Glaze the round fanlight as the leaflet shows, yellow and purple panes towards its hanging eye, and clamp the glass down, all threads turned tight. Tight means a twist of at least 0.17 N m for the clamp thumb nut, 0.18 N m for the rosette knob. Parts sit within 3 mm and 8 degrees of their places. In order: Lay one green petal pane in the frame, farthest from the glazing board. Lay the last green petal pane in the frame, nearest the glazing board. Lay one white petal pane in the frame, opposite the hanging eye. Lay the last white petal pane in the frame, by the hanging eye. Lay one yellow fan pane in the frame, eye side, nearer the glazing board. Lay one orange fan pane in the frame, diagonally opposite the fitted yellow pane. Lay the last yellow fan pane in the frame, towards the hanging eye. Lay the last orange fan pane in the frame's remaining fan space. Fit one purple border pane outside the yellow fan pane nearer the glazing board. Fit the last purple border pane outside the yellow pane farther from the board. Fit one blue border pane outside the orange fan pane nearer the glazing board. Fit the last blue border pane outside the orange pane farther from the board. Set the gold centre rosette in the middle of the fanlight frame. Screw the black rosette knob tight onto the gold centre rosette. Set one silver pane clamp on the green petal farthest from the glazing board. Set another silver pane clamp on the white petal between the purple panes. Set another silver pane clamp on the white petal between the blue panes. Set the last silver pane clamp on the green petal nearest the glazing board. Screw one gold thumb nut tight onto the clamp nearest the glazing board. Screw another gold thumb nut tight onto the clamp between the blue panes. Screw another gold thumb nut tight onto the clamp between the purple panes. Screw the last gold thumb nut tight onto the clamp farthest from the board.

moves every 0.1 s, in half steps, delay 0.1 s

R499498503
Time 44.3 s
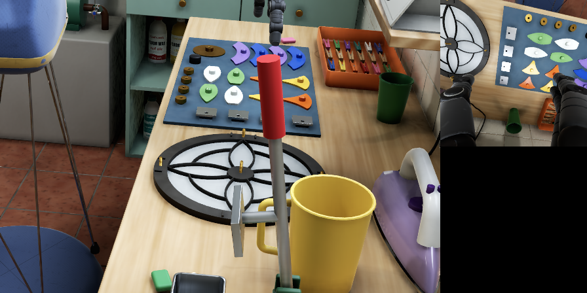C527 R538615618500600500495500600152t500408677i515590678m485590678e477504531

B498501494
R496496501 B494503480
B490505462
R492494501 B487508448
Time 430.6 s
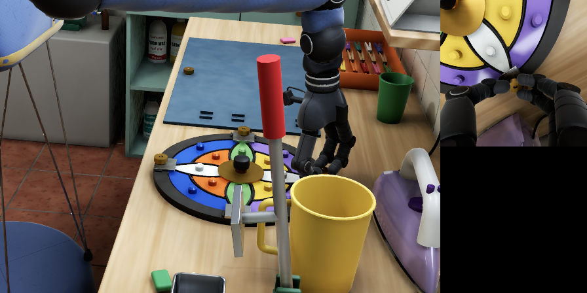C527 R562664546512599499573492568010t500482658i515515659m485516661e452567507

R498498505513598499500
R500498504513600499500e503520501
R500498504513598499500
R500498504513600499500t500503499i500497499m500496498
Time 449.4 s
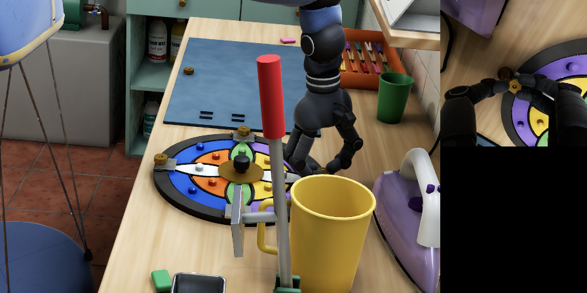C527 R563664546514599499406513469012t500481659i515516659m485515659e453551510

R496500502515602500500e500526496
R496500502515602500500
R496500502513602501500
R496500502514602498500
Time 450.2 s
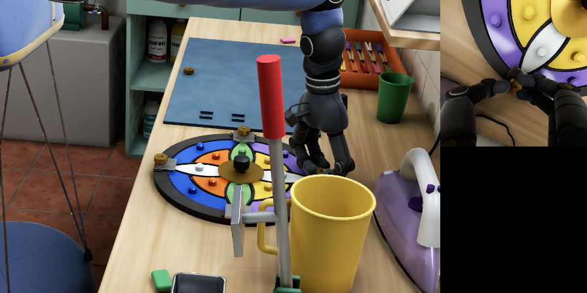C527 R563665546514599499463506593011t500482658i515515658m485516660e452561508

R497498503513598499500
R495496504513598499500e498524496
R497496503513598499500
R498496505513598499500
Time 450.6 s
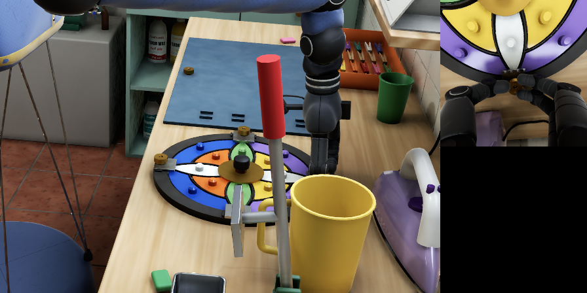C527 R562665546513599499533497594011t500483657i515515659m485516660e452565507

R498496505513596499500m500492495e499518498
R500496504513596499500
R500496504513598499500
R500496504513596499500
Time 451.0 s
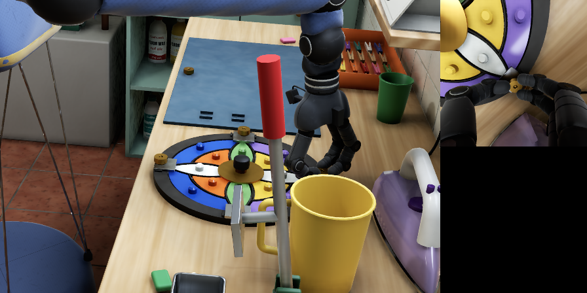C527 R562665546513599499586489549010t500483657i515516660m485516660e452569507

R500496504513596499500e503518501
R501496502513598499500t500507497
R501496502511596500500t500503499i500498499m500496498
R501496502511596500500t500499500i500500499m500500501
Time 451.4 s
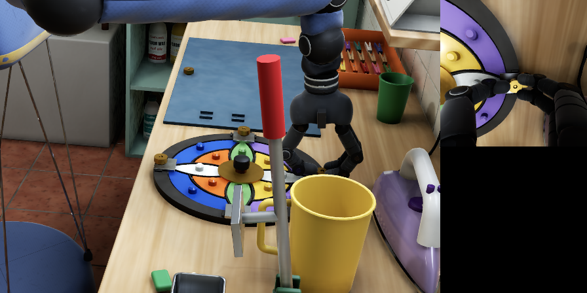C527 R562665547513599499597487480010t500483657i515516660m485516660e452573506

R501496502511580500500t500498500i500502500m500502500
R500496500502510499500t500498500i500503500m500503500
R497498499492440501500t500498500i500504500m500504500
R498496501487408501500m500503500e503478503
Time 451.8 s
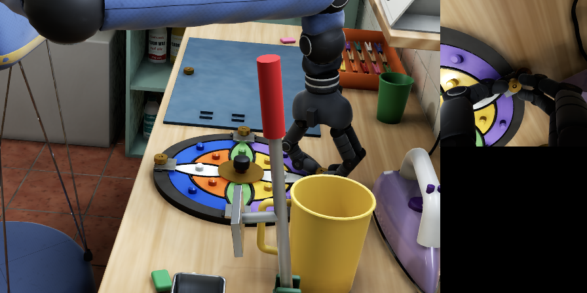C527 R562665546513599499587488453016t500480657i515518660m485518660e452576507

R498496501489404500500
R500494500488404499500
R498496501487402499500t500500499e501484502
R498496501487402501500t500501500
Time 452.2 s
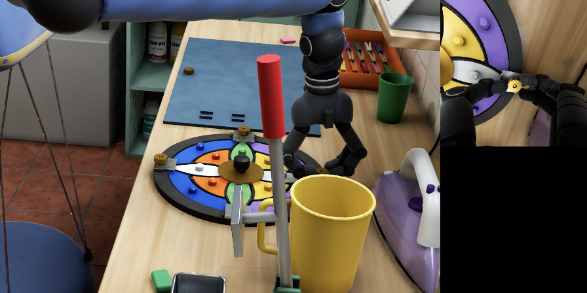C527 R562665546513599499597487522019t500478657i515520660m485521660e452572506

R499496503487404501500t500500501i500501500
R499496503487404499500
R499498503487404499500t500499501e503486503
R500496500487402501500
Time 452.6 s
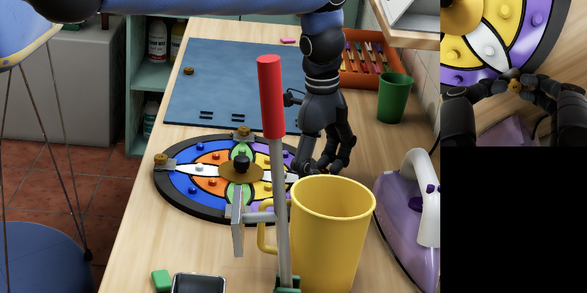C527 R562665546513599499559493581020t500478658i515521660m485521660e452568507

R501494502487404501500
R499496503487404499500e504486505
R499496503487404499500
R499496503488402499500
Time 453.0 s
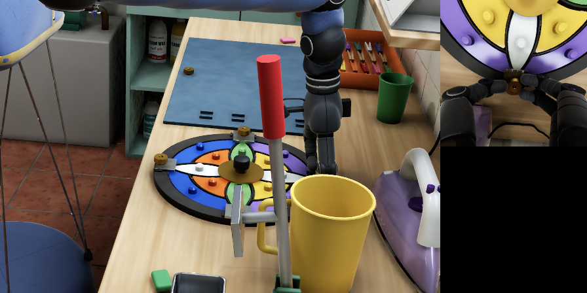C527 R563665546513599499492502600020t500478658i515521660m485521660e452564507

R499496503487402499500e502484504
R499498503487400499500
R500496504487400499500
R499498503487400501500e505480506
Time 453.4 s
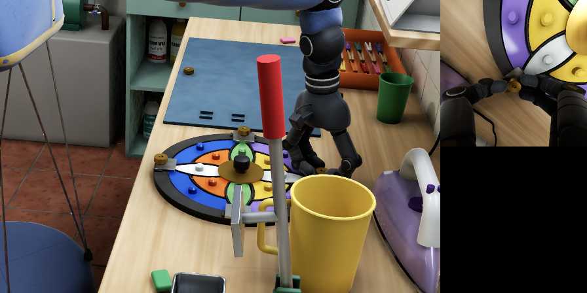C527 R563665546514599499428511568020t500478658i515521660m485521660e452560508

R499498503485398500500
R499496503485400500500i500501501
R497498503487400499500
R497496503487400499500m500501500e503478507
